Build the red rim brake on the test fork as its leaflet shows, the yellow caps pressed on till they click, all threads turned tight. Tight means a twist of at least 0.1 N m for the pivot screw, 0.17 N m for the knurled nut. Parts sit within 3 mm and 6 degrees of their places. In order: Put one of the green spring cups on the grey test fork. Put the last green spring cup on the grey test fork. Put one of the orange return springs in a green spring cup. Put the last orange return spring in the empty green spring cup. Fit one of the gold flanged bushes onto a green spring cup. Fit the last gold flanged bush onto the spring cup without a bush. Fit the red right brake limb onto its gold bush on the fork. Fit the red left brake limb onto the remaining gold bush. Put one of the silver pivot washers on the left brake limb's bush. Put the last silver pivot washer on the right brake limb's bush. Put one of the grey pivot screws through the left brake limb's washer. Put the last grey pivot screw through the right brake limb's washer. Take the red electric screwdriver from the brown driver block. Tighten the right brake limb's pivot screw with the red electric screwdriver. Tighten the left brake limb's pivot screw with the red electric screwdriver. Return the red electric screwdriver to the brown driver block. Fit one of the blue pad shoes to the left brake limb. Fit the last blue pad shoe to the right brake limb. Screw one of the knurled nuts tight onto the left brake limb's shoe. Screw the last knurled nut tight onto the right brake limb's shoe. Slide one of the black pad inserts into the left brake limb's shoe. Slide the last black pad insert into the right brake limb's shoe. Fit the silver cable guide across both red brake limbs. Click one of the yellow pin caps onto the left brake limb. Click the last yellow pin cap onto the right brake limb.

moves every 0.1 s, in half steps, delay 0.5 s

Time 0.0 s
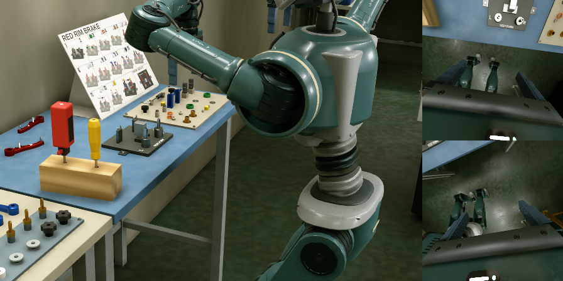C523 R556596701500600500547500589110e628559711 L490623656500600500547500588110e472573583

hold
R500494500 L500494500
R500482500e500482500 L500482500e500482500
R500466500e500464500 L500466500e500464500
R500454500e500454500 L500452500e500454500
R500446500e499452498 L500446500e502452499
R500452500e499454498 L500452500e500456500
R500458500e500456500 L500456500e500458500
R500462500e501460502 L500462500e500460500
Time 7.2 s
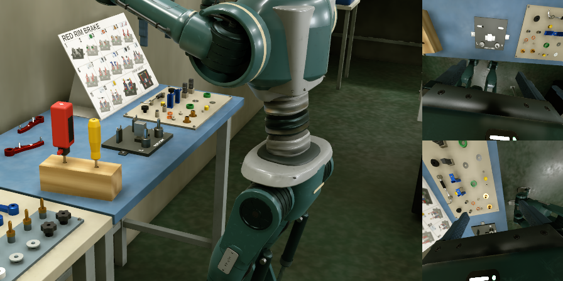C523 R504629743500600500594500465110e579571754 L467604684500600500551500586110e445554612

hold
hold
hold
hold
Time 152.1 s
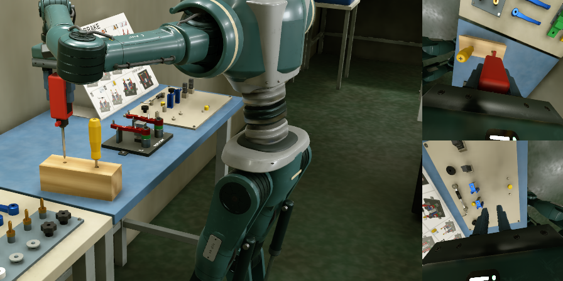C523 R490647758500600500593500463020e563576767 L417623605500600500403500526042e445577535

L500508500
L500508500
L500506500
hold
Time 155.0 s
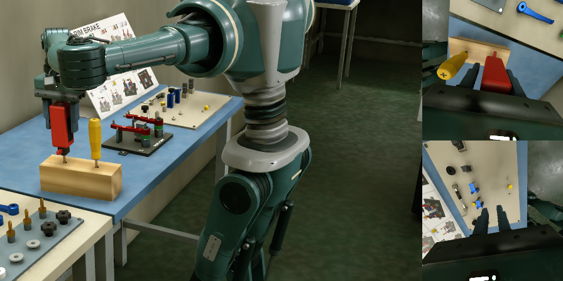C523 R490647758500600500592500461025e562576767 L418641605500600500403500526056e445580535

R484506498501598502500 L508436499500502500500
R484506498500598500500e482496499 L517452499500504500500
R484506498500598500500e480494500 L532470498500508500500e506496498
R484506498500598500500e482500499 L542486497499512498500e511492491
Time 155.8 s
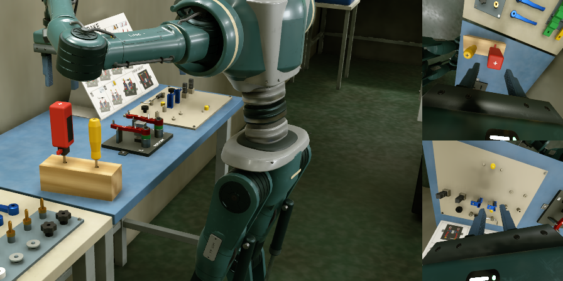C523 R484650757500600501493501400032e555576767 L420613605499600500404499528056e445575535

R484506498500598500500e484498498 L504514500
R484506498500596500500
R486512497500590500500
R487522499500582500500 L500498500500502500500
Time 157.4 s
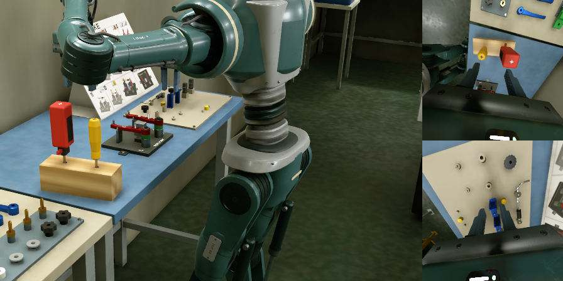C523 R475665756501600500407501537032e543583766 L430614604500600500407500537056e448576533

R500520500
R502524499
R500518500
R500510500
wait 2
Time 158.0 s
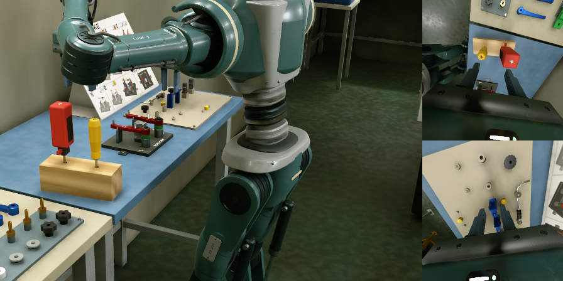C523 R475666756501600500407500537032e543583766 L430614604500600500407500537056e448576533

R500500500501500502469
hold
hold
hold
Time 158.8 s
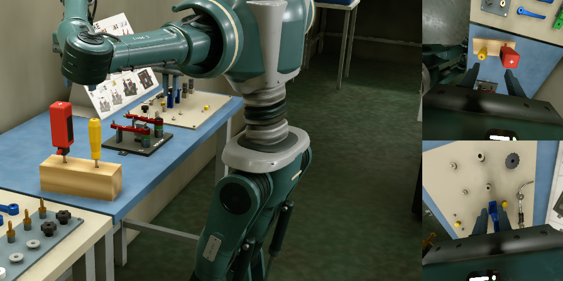C523 R475670756500600501407500537020e543585766 L430614604500600500407500537056e448576533

R501430497e510464504
R500422496499494498500e514462503
R497426482499478498500
R492440466499462498500
R488462451500444500500
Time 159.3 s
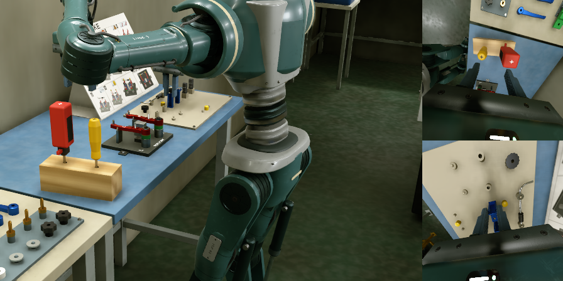C523 R475669756500600501407500537019e543584766 L430614604500600500407500537056e448576533

R485482439500430500500
R482494427500416500500
R481500419500408500500e454494489
R481502413500402500500e448492485
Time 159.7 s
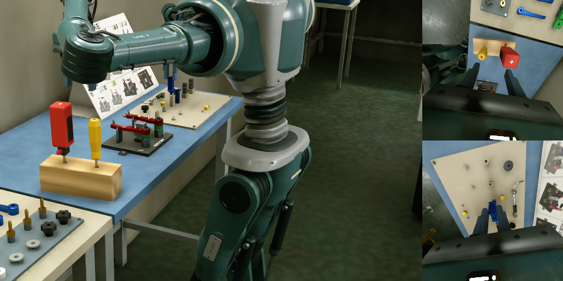C523 R475653754500600500405500530019e546577766 L430614604500600500407500537056e448575533

R479500409500398500500
R481500408499398498500
R479498409497396499500
R480502411498396501500
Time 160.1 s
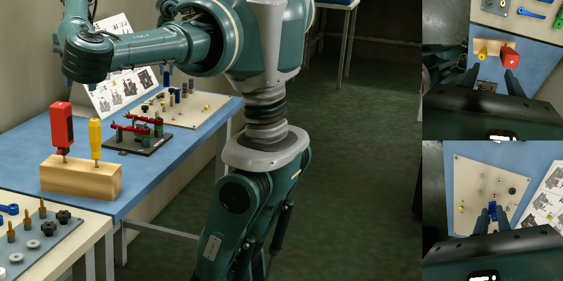C523 R471647742500600500402500480019e541575765 L430614604500600500407500537056e448576533

R480500411498398501500e434494463
R480500411500398500500e435492460
R478500412500398500500
R478500412498398501500
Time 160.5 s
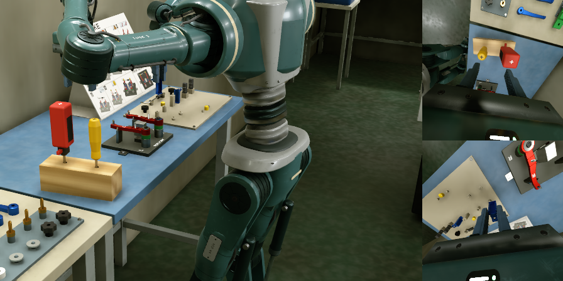C523 R467647722501600501442501419019e528574761 L430614604500600500407500537056e448576533

R481500413498400501500
R483500423500410500500
R485502435500426500500
R488512451498444501500
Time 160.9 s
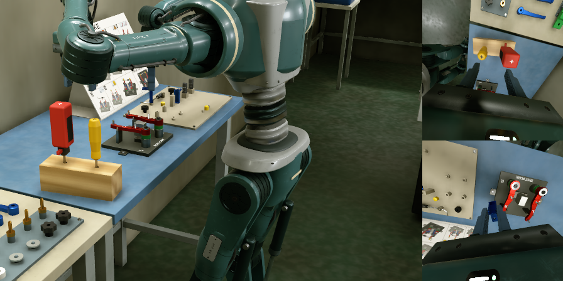C523 R462647703501600501515501401019e514574753 L430614604500600500407500537056e448576533

R492526466498462501500
R496538484500480500500
R498546494500492500500
R499542498
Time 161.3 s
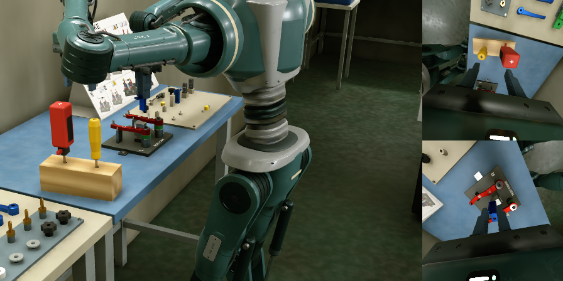C523 R457648683500600501581500441019e499576741 L430614604500600500407500537056e448576533

R500534500
R501520502
R501510502
hold
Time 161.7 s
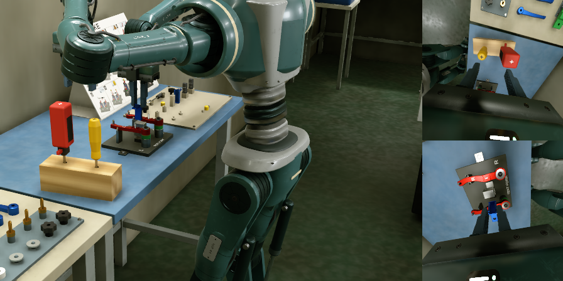C523 R456654677500600501593500463019e496580737 L430614604500600500407500537056e448576533

R500500500
hold
hold
hold
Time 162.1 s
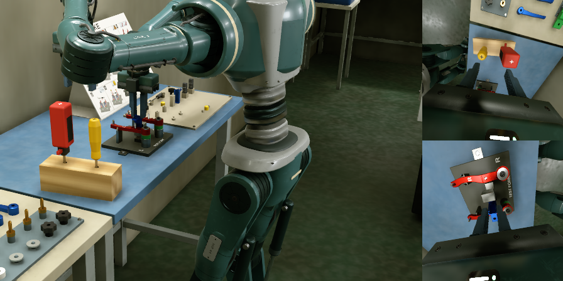C523 R456660677500600500593500463019e496583736 L430614604500600500407500537056e448576533

R500502500
R499506498500502500500
R501508497
R501508497
R500510500498500501500
R500510500
R500510500
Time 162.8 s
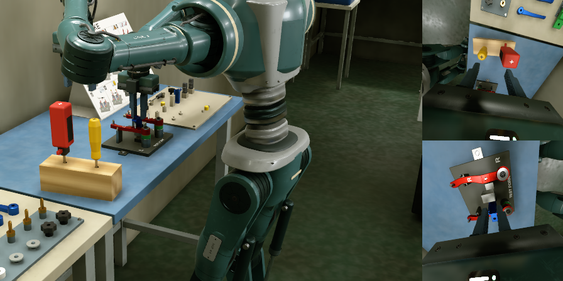C523 R456661677500600500593500463019e496584736 L430614604500600500407500537056e448576533

R500508500
R500508500
R500510500
R500510500
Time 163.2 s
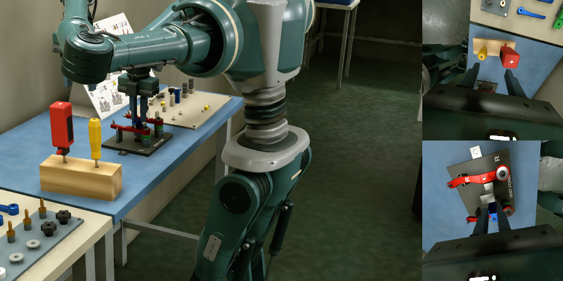C523 R456663677500600500593500462019e496585736 L430614604500600500407500537056e448576533

R500508500
R500506500
hold
hold
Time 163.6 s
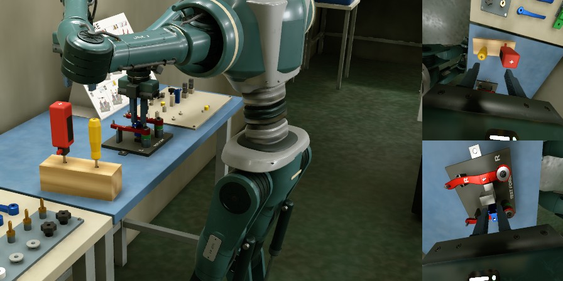C523 R456665677500600500593500462019e496586736 L430614604500600500407500537056e448576533

hold
R500500500500500500510
R500500500500500500509
hold
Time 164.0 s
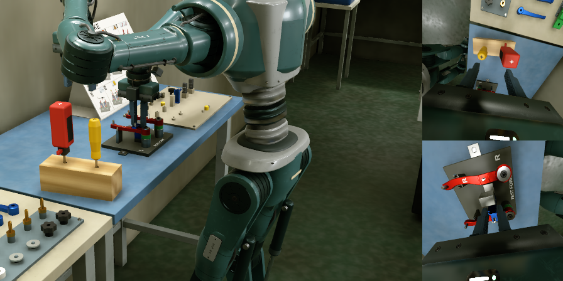C523 R456666677500600500593500462019e496587736 L430614604500600500407500537056e448576533

hold
R500490500
R501472502
R502462510
R505464522
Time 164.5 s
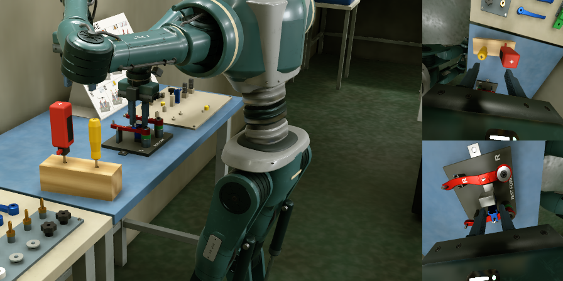C523 R456666677500600500593500462029e496587736 L430614604500600500407500537056e448576533

R509476537500500500504e520472526
R514488553e530482535
R517496571e544490547
R523500590
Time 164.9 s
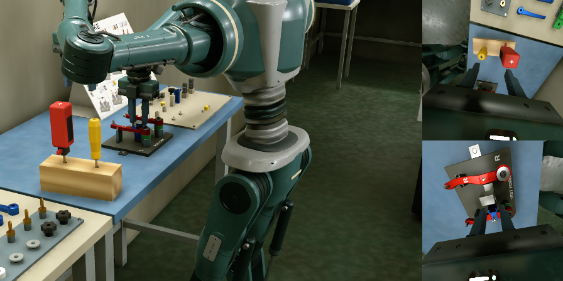C523 R456662677500600500593500462028e497584737 L430614604500600500407500537056e448576533

R526502602
R527500606
R527500606
R525500607
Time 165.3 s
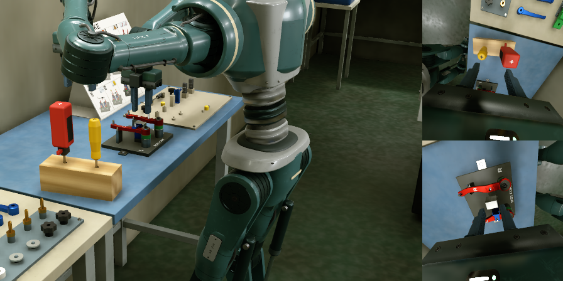C523 R458658684500600500593500462032e501580742 L430614604500600500407500537056e448576533

R525500607502498499500
R527500606
R527500606e567492524
R527500606e564492518
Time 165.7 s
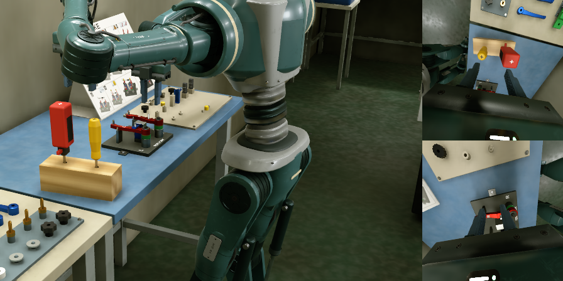C523 R463658705500600499593500462032e515579754 L430614604500600500407500537056e448576533

R525502607e561496516
R525500607e555500512
R525498600
R522502588
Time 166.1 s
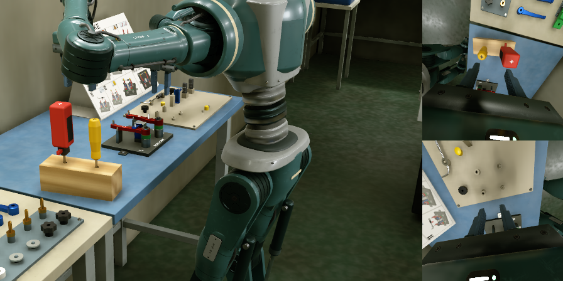C523 R469658728500600500593500463032e532579763 L430614604500600500407500537056e448576533

R516510569
R514522553
R508530534
R503530516
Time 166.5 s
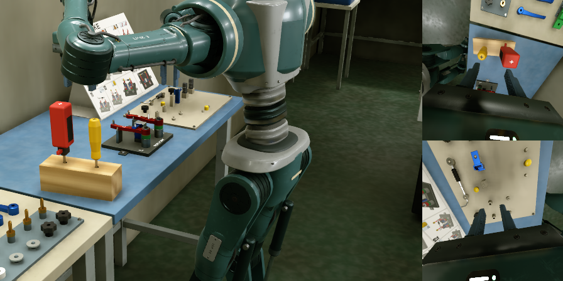C523 R476658754500600500593500463032e547578766 L430614604500600500407500537056e448576533

R500526504
R501514502
R500506500
R500502500
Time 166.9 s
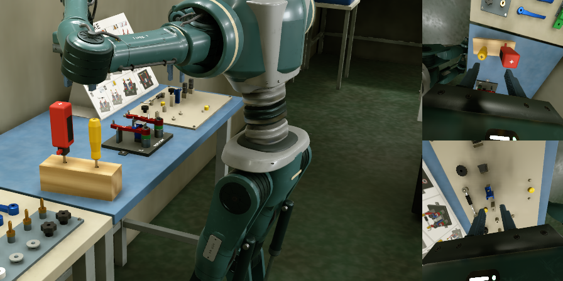C523 R480660767500600500593500463032e550579767 L430614604500600500407500537056e448576533

hold
hold
hold
hold
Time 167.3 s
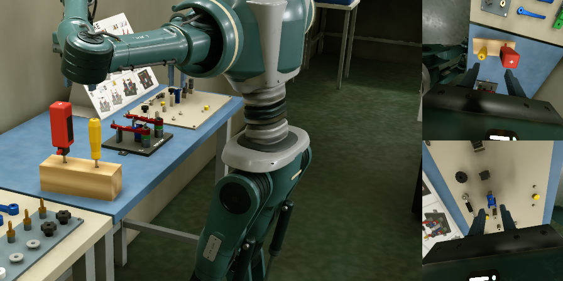C523 R480665769500600500593500463032e549581767 L430614604500600500407500537056e448576533

R500510500
R501520502
R501524502
R501518502
R500510500
hold
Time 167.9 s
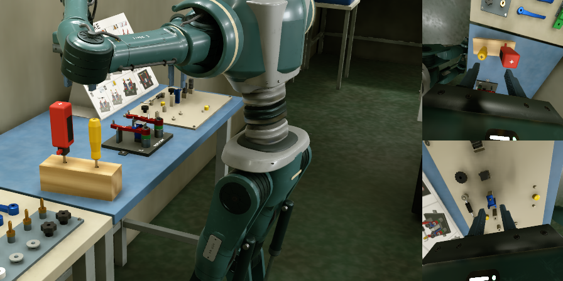C523 R480666769500600500593500463032e549581767 L430614604500600500407500537056e448576533

hold
R500500500498500501468
hold
hold
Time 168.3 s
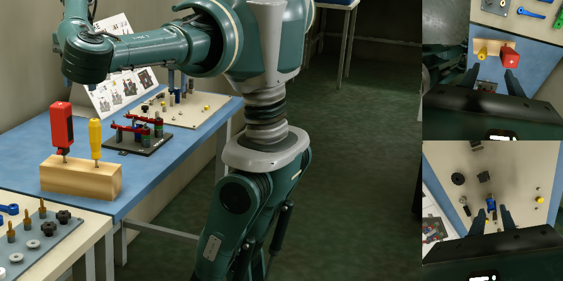C523 R480670769500600500593500463032e548583766 L430614604500600500407500537056e448576533

hold
hold
hold
hold
hold
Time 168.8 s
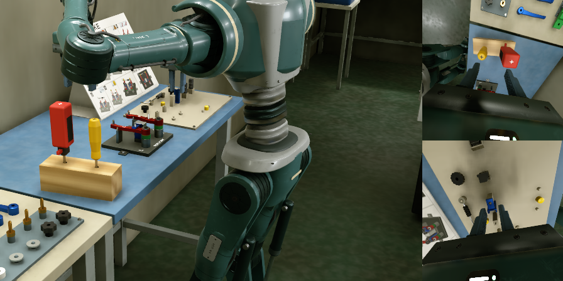C523 R480670769500600500593500463020e548583766 L430614604500600500407500537056e448576533

R500476500
R500450500
R501428497e515468505
R500422494e513466501
R496426480
R491442463
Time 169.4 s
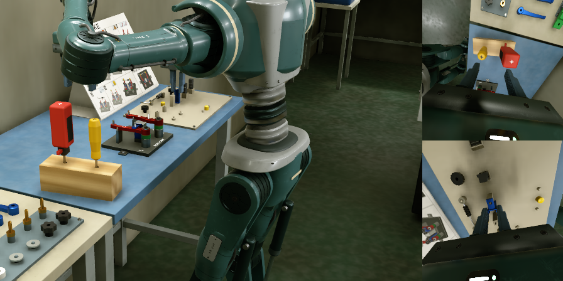C523 R480670769500600500593500463019e548583766 L430614604500600500407500537056e448576533

R486462447502500499500
R485480433
R481494415
R476498402
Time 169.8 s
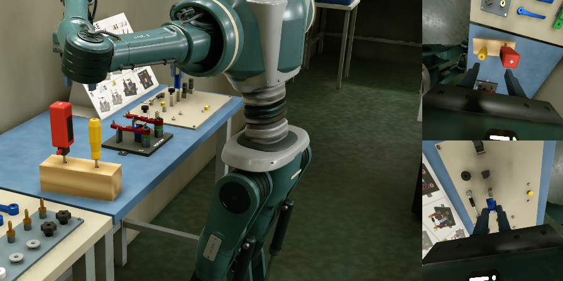C523 R480653767500600500593500463019e552577767 L430614604500600500407500537056e448576533

R475500393e443492489
R474500392e437490485
R474500392e434496482
R475500393e426496475
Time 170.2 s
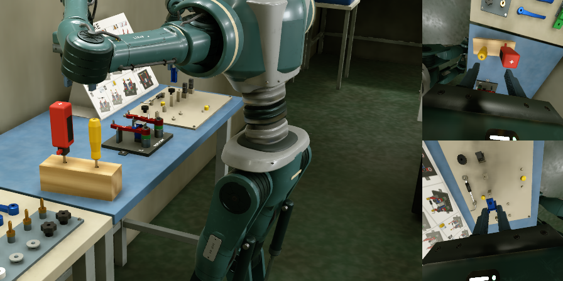C523 R477647756500600501593500463019e550575767 L430614604500600500407500537056e448576533

R475500389
R476502391
R476500391
R475500395
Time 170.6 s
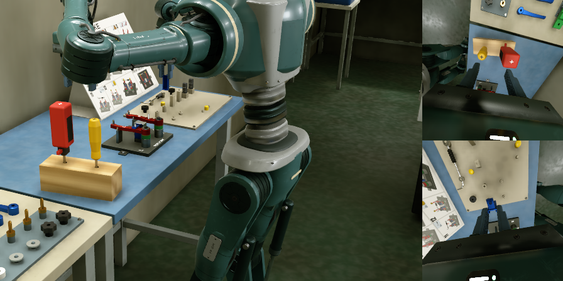C523 R471647733500600501593500463019e538573764 L430614604500600500407500537056e448576533

R476500406
R481502423
R487512445
R492524464
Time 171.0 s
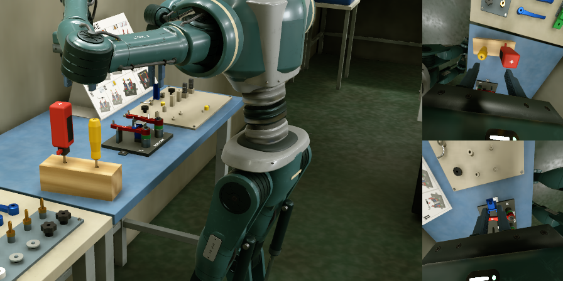C523 R465648706500600501593500463019e518573756 L430614604500600500407500537056e448576533

R497538482e482514484
R498546494
R499542498
R500534500
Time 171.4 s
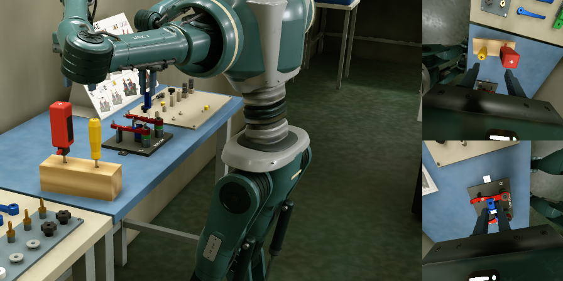C523 R461648690500600500593500463019e507574748 L430614604500600500407500537056e448576533

R501522502
R501510502
R500502500
hold
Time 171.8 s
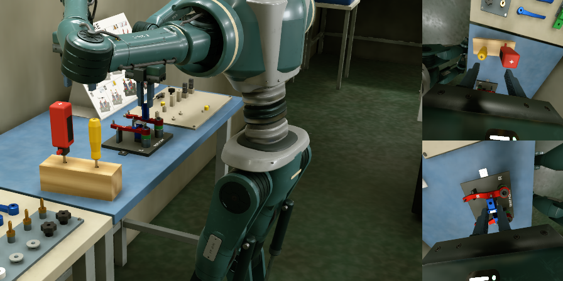C523 R460657687500600500593500463019e502578744 L430614604500600500407500537056e448575533

hold
hold
hold
R500502500
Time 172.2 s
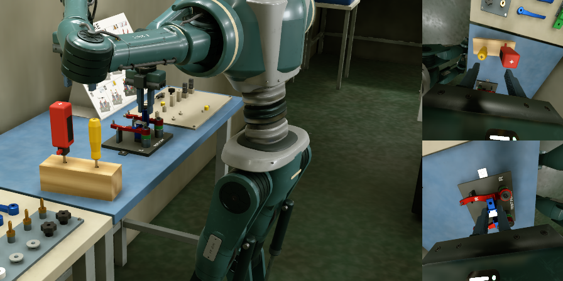C523 R460660687500600500593500463019e502580744 L430614604500600500407500537056e448575533

R500506500
R500508500
R502508499
R502508499
R500510500
R498510501
R500510500
R500508500
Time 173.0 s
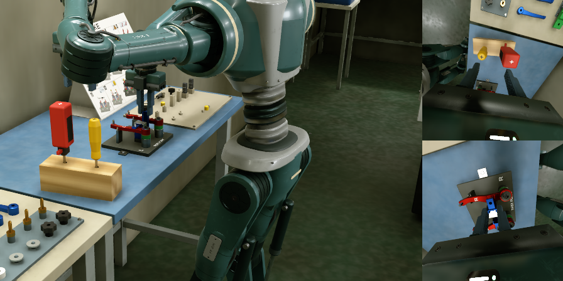C523 R460661687500600500593500463019e502581744 L430614604500600500407500537056e448576533

R500508500
R500510500
R500510500
R500506500
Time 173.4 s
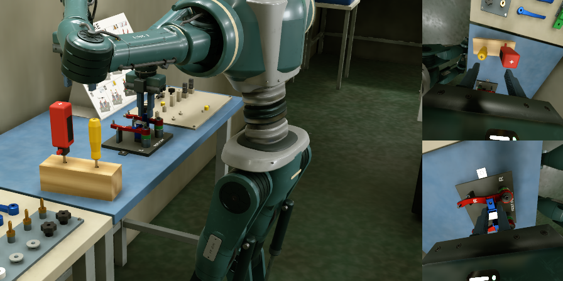C523 R460664687500600500593500463019e502582743 L430614604500600500407500537056e448576533

R500502500
hold
hold
R500500500500500500510
